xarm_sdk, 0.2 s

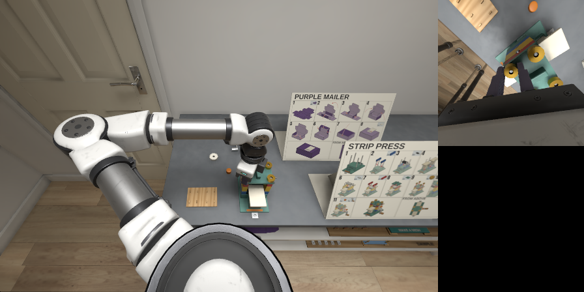R 545 -92 152, 0 0 -100, 90 -44 0, 26. Base. Head 0 50. Camera 247 0 671, 64 0 -77, 0 -100 0
arm.set_servo_cartesian([544.6, -92.2, 152.5, -179.8, 0.2, 63.9])
arm.set_gripper_position(198)
base.move(0.0, 0.0, 0.0)
head.move(0.1, 50.1)

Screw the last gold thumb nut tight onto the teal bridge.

arm.set_servo_cartesian([544.6, -92.2, 152.5, -179.8, 0.2, 61.9])
arm.set_gripper_position(159)
base.move(0.1, 0.2, 0.0)
